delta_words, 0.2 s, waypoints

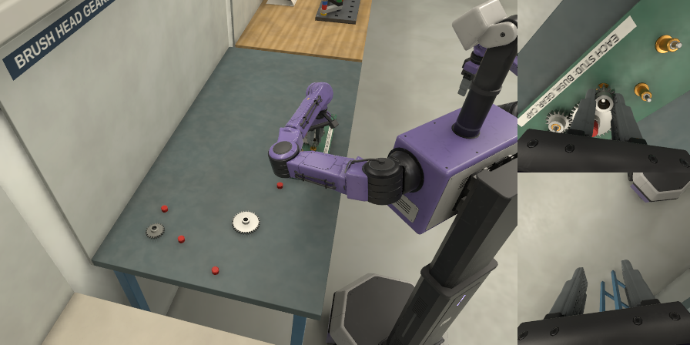R 798 882 1320, 0 100 0, -82 0 -57, 50. L 200 999 1167, 0 100 0, -91 0 -41, 25. Base. Camera 1063, -1 71 70, 100 1 0

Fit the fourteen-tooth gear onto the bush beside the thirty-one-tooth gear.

R right 0 L down 7 close 25 B500500500
